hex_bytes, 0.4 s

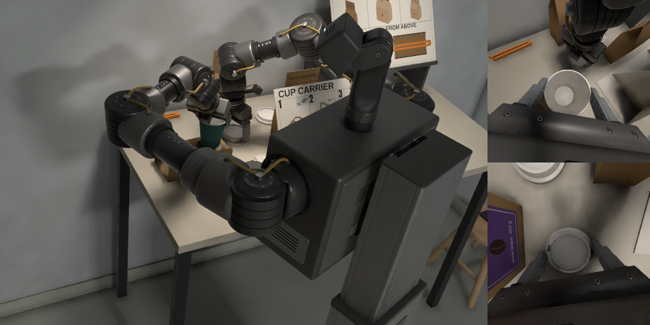R 119 1175 1699, 15 98 14, 70 0 -72, 86. L 41 1033 1554, 18 77 61, 96 0 -28, 78. Base. Camera 1191, 7 60 79, 99 -12 0

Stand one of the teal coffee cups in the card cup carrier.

8008008008008008005756787FC9E4800800800501800800800
